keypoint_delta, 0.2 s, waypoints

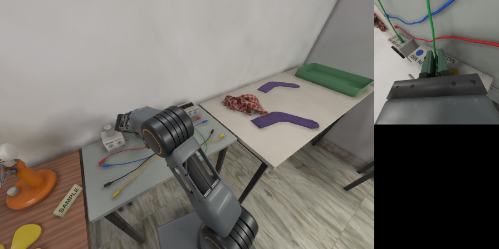R -166 544 531, 51 73 46, -62 68 -38, 10. Base. Camera 589, 0 68 73, 100 0 0

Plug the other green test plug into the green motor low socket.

R501500499504493505492507498 B499500500
